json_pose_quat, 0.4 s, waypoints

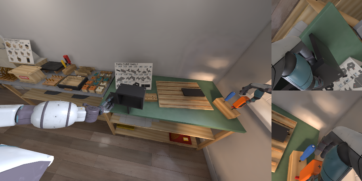R 720 -737 232, 6 -1 -100, 99 -11 6, 60, tips 18 17 153, 29 97 155, 6 99 155. L 602 311 120, 97 -26 0, 0 0 100, 10, tips 20 -36 155, 30 -66 153, 6 -66 154. Base. Camera 129 14 756, 70 12 -71, 17 -99 0
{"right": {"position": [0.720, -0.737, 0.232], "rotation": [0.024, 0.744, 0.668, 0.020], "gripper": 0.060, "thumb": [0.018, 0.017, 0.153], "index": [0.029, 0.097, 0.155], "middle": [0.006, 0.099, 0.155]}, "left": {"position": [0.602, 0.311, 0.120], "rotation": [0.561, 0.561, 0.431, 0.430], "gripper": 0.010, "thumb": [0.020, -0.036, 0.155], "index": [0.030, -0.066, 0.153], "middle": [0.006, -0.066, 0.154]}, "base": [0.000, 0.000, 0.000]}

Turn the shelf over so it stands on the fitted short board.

{"right": {"position": [0.719, -0.737, 0.278], "rotation": [0.023, 0.744, 0.668, 0.020], "gripper": 0.065, "thumb": [0.021, 0.015, 0.153], "index": [0.030, 0.101, 0.154], "middle": [0.006, 0.101, 0.155]}, "left": {"gripper": 0.000, "thumb": [0.021, -0.055, 0.150], "index": [0.029, -0.056, 0.149], "middle": [0.007, -0.061, 0.152]}}
